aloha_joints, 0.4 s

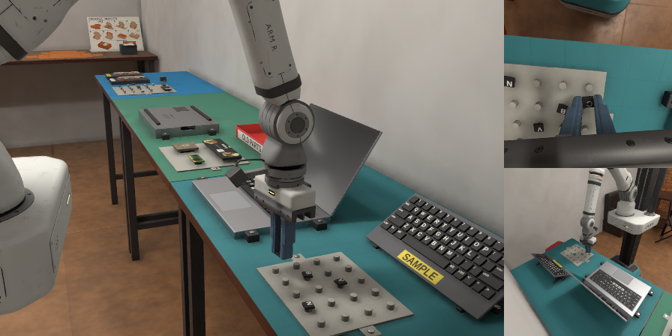R joints -8 45 118 -1 18 -9, 510 65 848, 0 -1 -100, -31 95 0, 15. Torso joints 583. Base. Camera 275 -680 1256, 22 92 -32, 97 -23 1
[-0.145, 0.777, 2.056, -0.017, 0.312, -0.154, 0.14, 0.583, 0.000, 0.000, 0.000]

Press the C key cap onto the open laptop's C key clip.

[-0.319, 0.805, 1.961, 0.000, 0.377, 0.041, 0.10, 0.583, 0.000, 0.000, 0.000]
